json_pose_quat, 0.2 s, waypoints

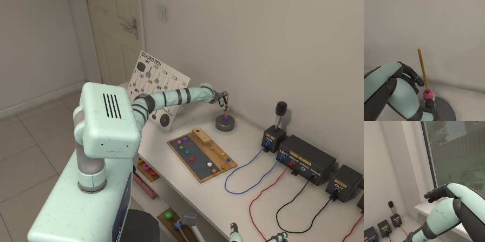R 434 -111 438, 36 82 -44, 93 -30 21, 81, tips 13 -10 103, 18 89 104, 3 90 105. L 414 778 119, 57 -1 -82, -1 -100 0, 18, tips 14 -18 90, 14 -60 91, 5 -37 61. Base. Camera 318 -456 981, -8 78 -62, 99 10 0
{"right": {"position": [0.434, -0.111, 0.438], "rotation": [0.233, -0.652, -0.545, -0.473], "gripper": 0.081, "thumb": [0.013, -0.010, 0.103], "index": [0.018, 0.089, 0.104], "middle": [0.003, 0.090, 0.105]}, "left": {"position": [0.414, 0.778, 0.119], "rotation": [0.002, 0.954, -0.005, 0.301], "gripper": 0.018, "thumb": [0.014, -0.018, 0.090], "index": [0.014, -0.060, 0.091], "middle": [0.005, -0.037, 0.061]}, "base": [0.000, 0.000, 0.000]}

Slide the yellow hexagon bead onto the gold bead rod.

{"right": {"position": [0.433, -0.112, 0.438], "rotation": [0.233, -0.653, -0.544, -0.473]}, "left": {"position": [0.395, 0.771, 0.122], "rotation": [0.005, 0.953, -0.008, 0.302], "thumb": [0.014, -0.017, 0.090], "middle": [0.005, -0.037, 0.062]}}
